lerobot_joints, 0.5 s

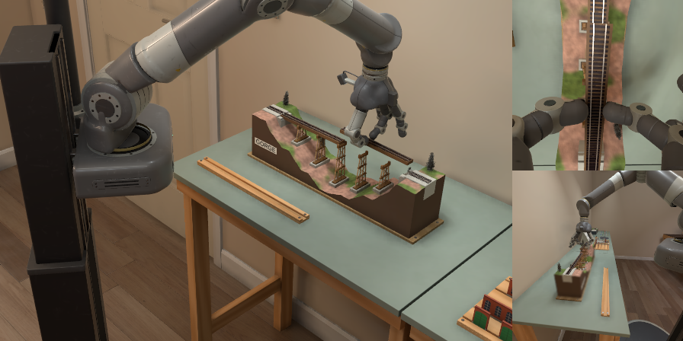R joints 21 47 47 93 -55 65 -16, 645 129 175, 2 4 -100, 81 59 4, 14, tips 0 -22 158, 30 94 176, 0 16 160, -30 95 176. Torso joints 884. Base. Camera 170 -1390 1048, 11 84 -52, 99 -12 1
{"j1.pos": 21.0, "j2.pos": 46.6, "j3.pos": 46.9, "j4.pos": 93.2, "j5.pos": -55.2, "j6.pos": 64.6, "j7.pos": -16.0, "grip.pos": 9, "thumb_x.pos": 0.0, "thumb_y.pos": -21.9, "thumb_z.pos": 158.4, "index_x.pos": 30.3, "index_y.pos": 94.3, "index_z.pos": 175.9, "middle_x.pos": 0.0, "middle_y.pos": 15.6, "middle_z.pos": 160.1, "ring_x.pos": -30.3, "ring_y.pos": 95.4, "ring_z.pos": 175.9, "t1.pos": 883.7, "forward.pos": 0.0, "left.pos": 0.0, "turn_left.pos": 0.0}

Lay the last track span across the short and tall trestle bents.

{"j1.pos": 20.7, "j2.pos": 47.9, "j3.pos": 46.2, "j4.pos": 93.3, "j5.pos": -55.5, "j6.pos": 63.3, "j7.pos": -15.6, "grip.pos": 0, "thumb_x.pos": 0.0, "thumb_y.pos": -16.3, "thumb_z.pos": 155.8, "index_x.pos": 30.3, "index_y.pos": 94.4, "index_z.pos": 175.8, "middle_x.pos": 0.0, "middle_y.pos": 7.0, "middle_z.pos": 155.5, "ring_x.pos": -30.3, "ring_y.pos": 95.9, "ring_z.pos": 175.7, "t1.pos": 883.8, "forward.pos": 0.1, "left.pos": 0.0, "turn_left.pos": 0.0}
